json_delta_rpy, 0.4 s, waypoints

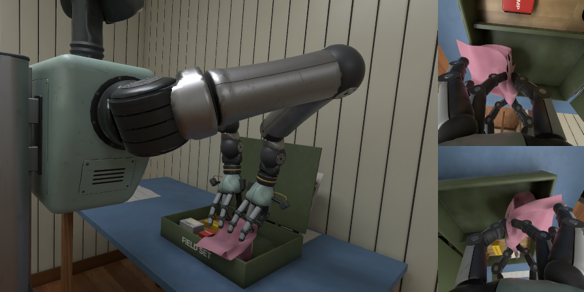R 506 -132 933, -5 16 -99, -100 1 5, 1, tips 0 -11 143, 23 78 145, 0 7 144, -23 78 145. L 506 -45 934, -5 -16 -99, 100 -1 -5, 0, tips 0 7 145, 23 -78 145, 0 -11 146, -23 -78 145. Base. Camera -166 -633 1266, 70 70 -11, 71 -70 7

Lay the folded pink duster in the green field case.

{"right": {"position": {"x": 65.4, "y": -1.3, "z": -63.0}, "rotation": {"roll": -0.2, "pitch": 3.0, "yaw": 0.2}, "grip": 0.00, "thumb": {"thumb_x": 0.0, "thumb_y": 27.0, "thumb_z": -16.0}, "index": {"index_x": 0.0, "index_y": 0.1, "index_z": -0.1}, "middle": {"middle_x": 0.0, "middle_y": -36.8, "middle_z": -26.4}, "ring": {"ring_x": 0.0, "ring_y": 0.5, "ring_z": -0.1}}, "left": {"position": {"x": 65.0, "y": -0.1, "z": -64.6}, "rotation": {"roll": 0.1, "pitch": 3.2, "yaw": -0.1}, "thumb": {"thumb_x": 0.0, "thumb_y": -31.2, "thumb_z": -20.8}, "index": {"index_x": 0.0, "index_y": 0.3, "index_z": 0.1}, "middle": {"middle_x": 0.0, "middle_y": 43.7, "middle_z": -31.5}, "ring": {"ring_x": 0.0, "ring_y": -0.3, "ring_z": -0.5}}}
